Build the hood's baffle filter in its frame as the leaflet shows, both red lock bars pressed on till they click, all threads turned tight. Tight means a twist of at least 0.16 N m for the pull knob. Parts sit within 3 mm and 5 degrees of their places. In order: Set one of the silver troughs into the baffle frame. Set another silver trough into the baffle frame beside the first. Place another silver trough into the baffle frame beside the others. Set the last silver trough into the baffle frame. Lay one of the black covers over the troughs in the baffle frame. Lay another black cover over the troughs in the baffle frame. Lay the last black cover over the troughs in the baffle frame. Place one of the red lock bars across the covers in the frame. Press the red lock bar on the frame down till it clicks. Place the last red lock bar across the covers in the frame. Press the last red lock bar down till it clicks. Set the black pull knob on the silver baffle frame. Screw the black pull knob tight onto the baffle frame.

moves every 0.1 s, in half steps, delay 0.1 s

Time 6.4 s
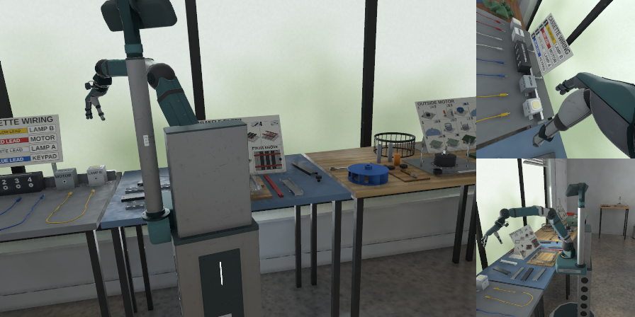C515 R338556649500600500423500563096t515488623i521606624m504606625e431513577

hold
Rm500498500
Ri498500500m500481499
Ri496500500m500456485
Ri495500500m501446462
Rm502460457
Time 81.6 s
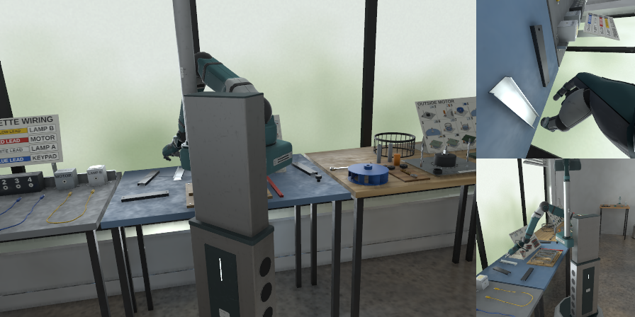C515 R413619687511570571401500515030t515516624i515577626m506544574e465506609

B537502528
B531501522
R501500502 B525501516
B518501512
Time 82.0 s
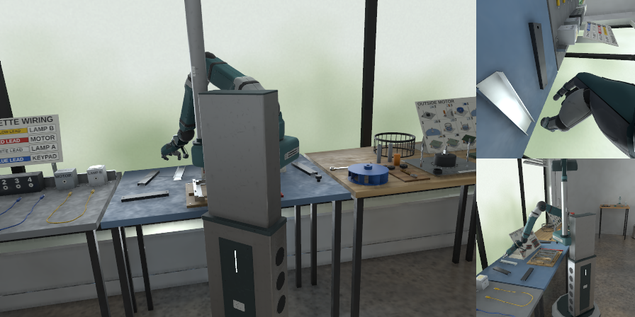C515 R410620692505570572400500507030t515516624i515577626m506544574e468506620

B512501509
B506501505
hold
R502498499
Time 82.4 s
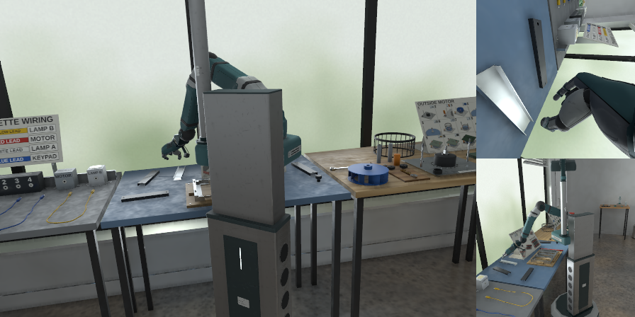C515 R410620693504570572400500506030t515516624i515577626m506544574e469506622

hold
hold
hold
hold
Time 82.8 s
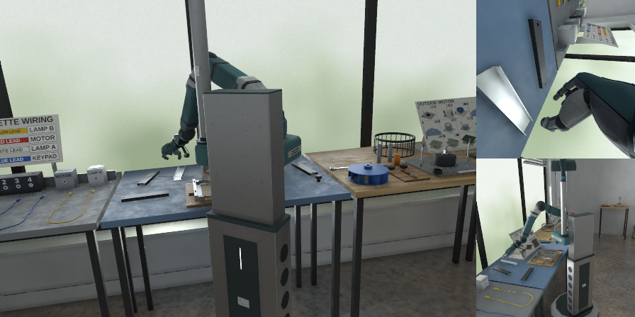C515 R410619693504570572400500505030t515516624i515577626m506544574e469506622

hold
hold
R503502500 B500500500
R514514502500502500500t500494500i500506500
R527526504500504500500
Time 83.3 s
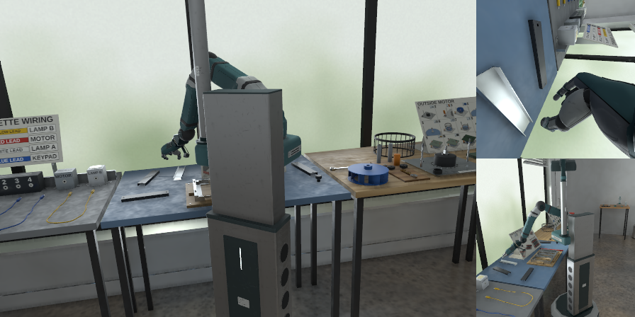C515 R410619693504570572400500505030t515516624i515577626m506544574e469506622

R531530506500504500500
R528526506500504500500
R518516503
hold
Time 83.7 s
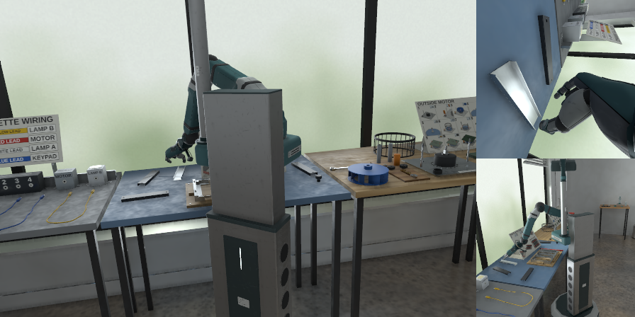C515 R415625694506570572400500508038t515511624i515583626m506544574e470509624

hold
hold
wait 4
R500516500
R500534500
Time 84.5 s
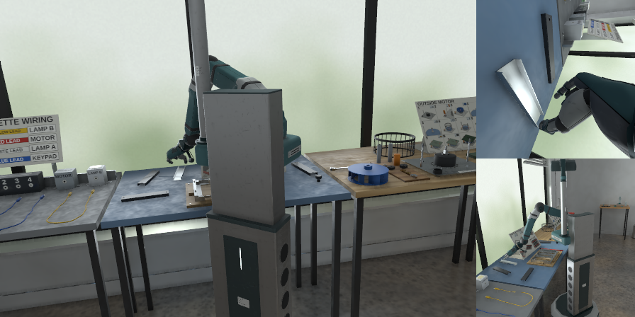C515 R416627694506570572400500509038t515510624i515583626m506544574e470510625

R502546499
R502546499
R502540499
R500532500
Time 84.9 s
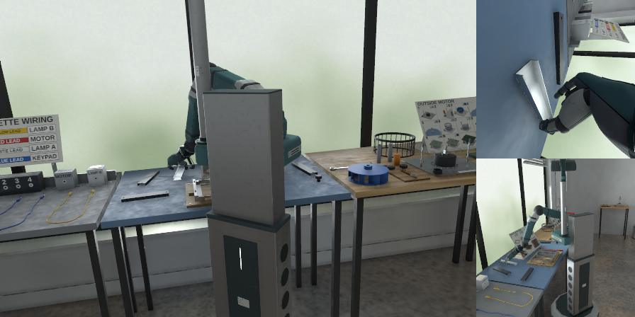C515 R416636694506570572400500509038t515510624i515583626m506544574e468517627

R499518498
hold
hold
hold
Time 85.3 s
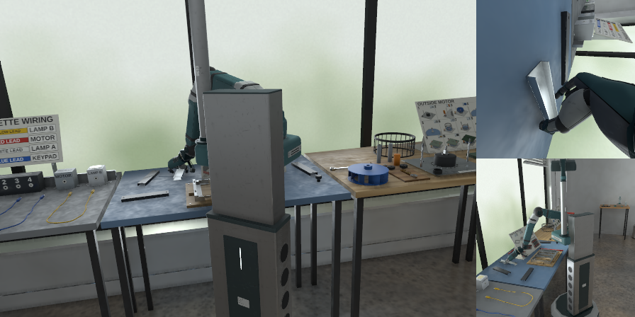C515 R416638694506570572400500508038t515510624i515583626m506544574e467519628

Rt500506500i500496500
hold
Rt500506500i500496500
Rt500504500i500494500
Rt500503500
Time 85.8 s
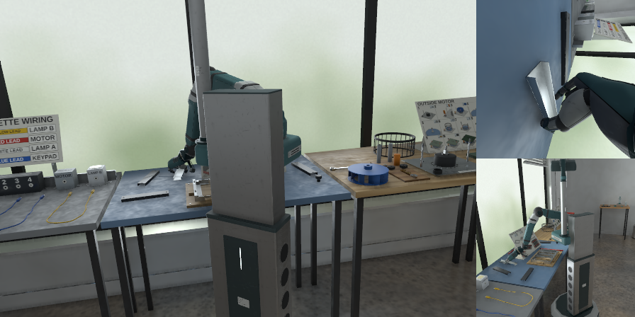C515 R416638693506570572400500508030t515516625i515579626m506544574e467519627

Rt500504500i500493500
Rt500504500i500493500
Rt500504500i500493500
Rt500503499i501495499
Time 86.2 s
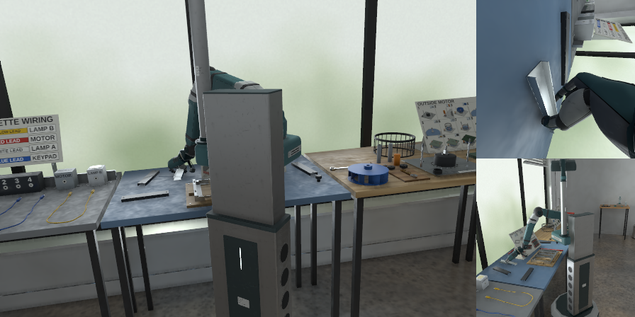C515 R416638693506570572400500508024t515519625i515572626m506544574e467519627

Rt500508499i501491498m500500498
Rt501513497i502487496m500500497
Rt501514497m500500497
Rt501515497i502486497m500500497
R501498502493504501500m500500497
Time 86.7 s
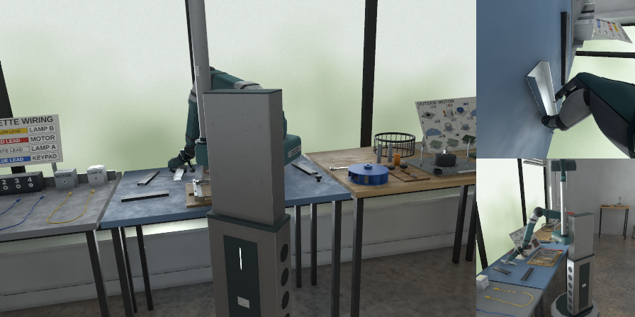C515 R416638693506570572400500508022t515520624i515570625m507544571e467519627

R500498503486508501500m500500497
R498496504480512503500m500500497
R498496504475516504500
R501496504474518503500m500500497
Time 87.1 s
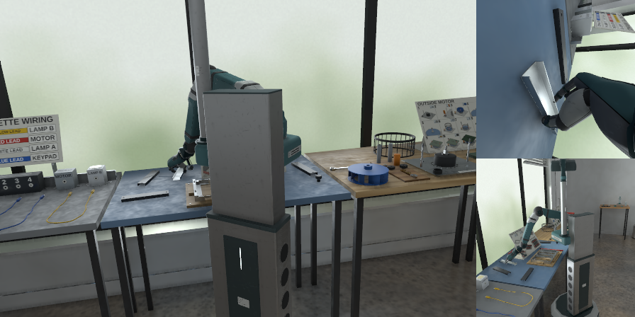C515 R416638694510578561401499517022t515520624i516570626m507544567e468517627

R501496504477518503500
R500498503483514504500m500500497
R500498503488510504500
R498498501494506502500
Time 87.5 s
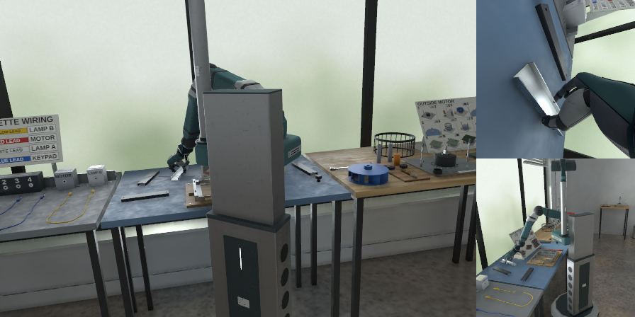C515 R416638694513586549404500526022t515520624i516570626m507544563e469516628

hold
R500500500
hold
Rt502511498i501489497m500501500
Rt500504499i500496499
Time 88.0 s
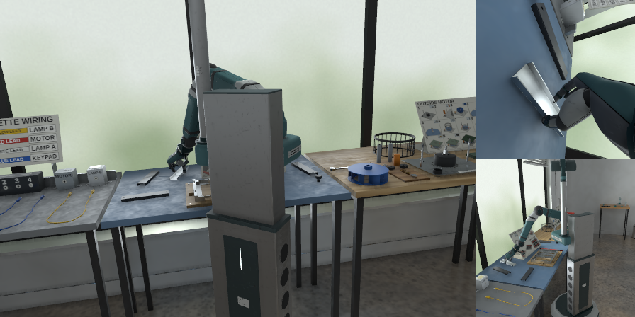C515 R416638694513587548404500527022t515520624i515570626m507544563e469516628

Rt500499500i500501500m500499500
Rt499497500i500503500m500499500
Rt500495500i501505500
Rt500488500i501514500m500500505
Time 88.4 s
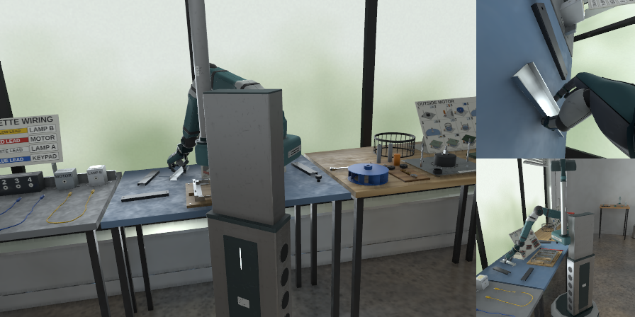C515 R416638694513587548404500527027t515517624i515574626m507544563e469517628

Rt500493500i500511500m500499507
Ri499506500m500499507
Rm500500506
hold
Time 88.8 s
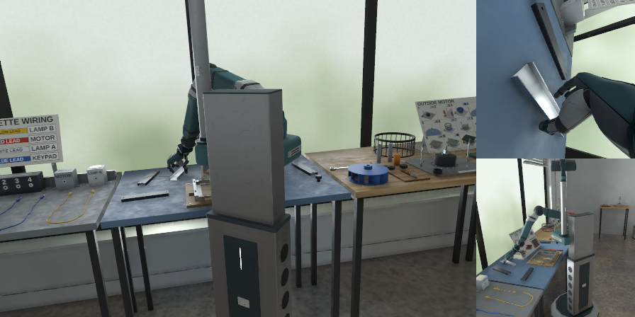C515 R416638694513587548404500527039t515510624i515584626m507543571e469516628

Ri500499500m500501503
hold
hold
R502500499504496499500
R502500499509492498500
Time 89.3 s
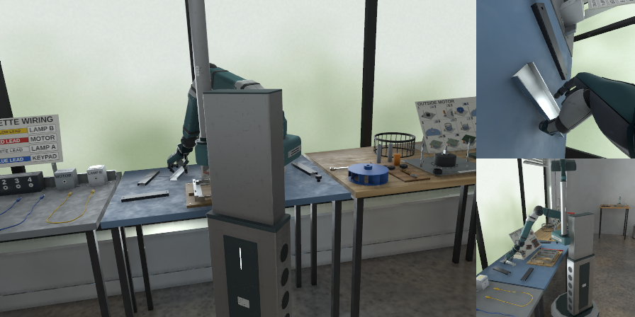C515 R416638694513586549404500526039t515510624i515583626m507544574e469517628

R502500496512490496500
R502500496515488496500
R502500499513490497500
R502500499509494498500
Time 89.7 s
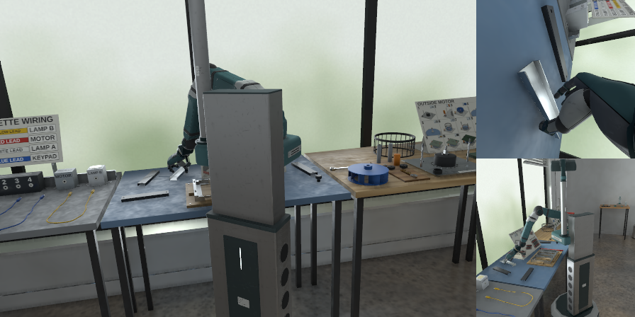C515 R416638694511581557402500520039t515510624i515583626m507544574e468517627

R502500499504496499500
hold
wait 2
Rt500505500i500496500
R500498500
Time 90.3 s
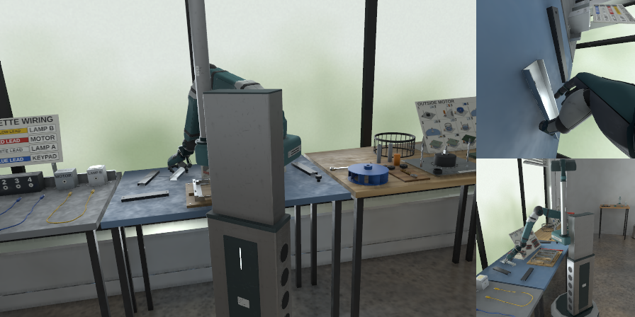C515 R416638694511580560402500518039t515510624i515583626m507544574e468517627

Rt500505500i500496500
Rt500504500i500495500
Rt500504500i500495500
Ri500494500
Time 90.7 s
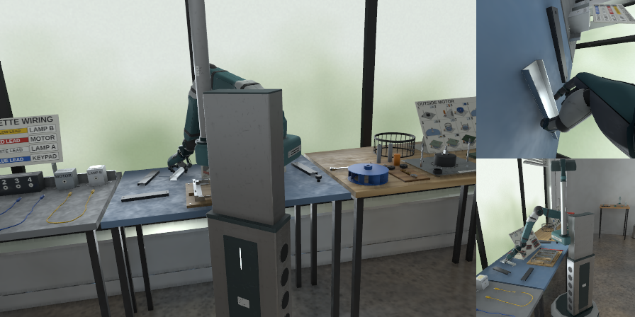C515 R416638694511580560402500518030t515516624i515577626m507544574e468517627

Rt500504500i500494500
Rt500504500i500494500
Rt500504500i500494500
Rt500502500i500496499
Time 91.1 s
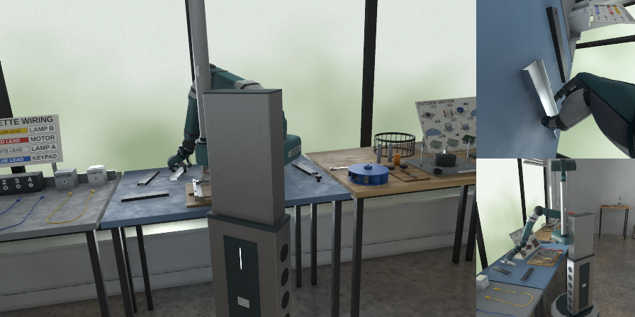C515 R416638694511580560402500518024t515519624i515572626m507544574e468517627

Rt500507499i501492498m500500498
Rt501512498i502487497m500500497
R500490500t501513497i502487497m500500497
R500472500t501515497i502486497m500500497
R500450500m500500497
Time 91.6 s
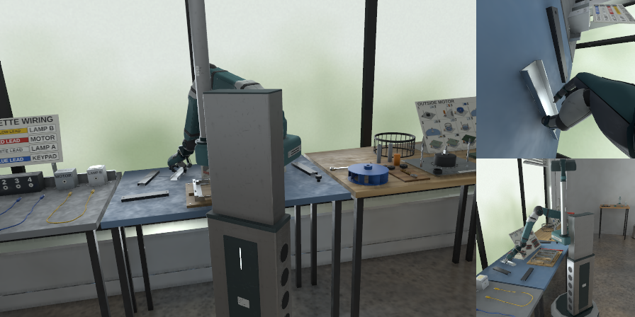C515 R416636694511580560402500518022t515520624i516570625m507544571e469515627

R502432499m500500497
R505418496t501514498m500500497
R511410488503498500500
R518412481504496499500m500500497
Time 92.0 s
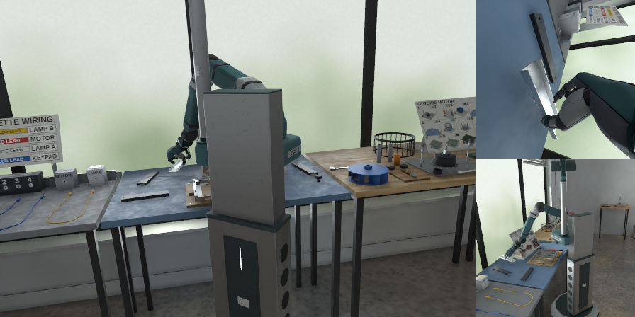C515 R416624694511580560402500518022t515520624i516570626m507544568e471506624

R523420474504496499500
R521436475504496499500t501514497m500500497
R518454481504498499500
R511472488
